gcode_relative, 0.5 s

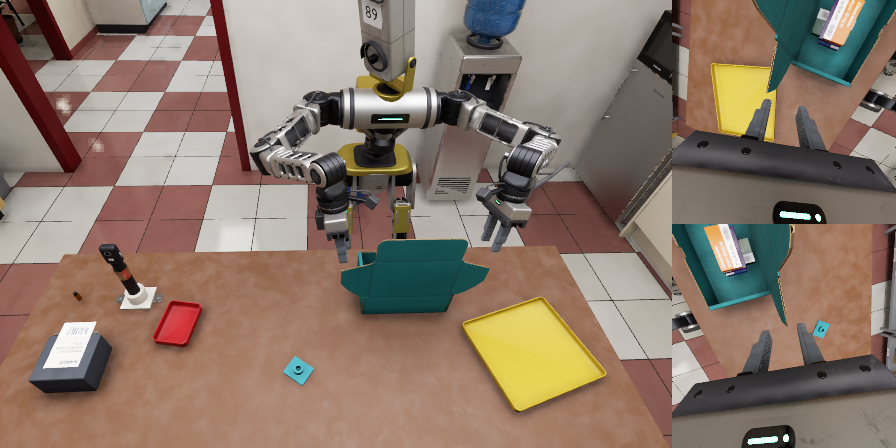R 587 -176 253, 24 16 -96, 97 -4 24, 36. L 564 186 249, 26 -13 -96, -96 -12 -24, 36. Base. Camera 1159 -239 947, -69 5 -72, 5 100 2

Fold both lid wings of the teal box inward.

T1 G91 G1 X9.5 Y5.0 Z-4.2 A-1.4 B0.2 C1.1 S36.3
T2 G91 G1 X34.3 Y-9.8 Z-1.3 A1.0 B0.4 C-6.5 S35.8
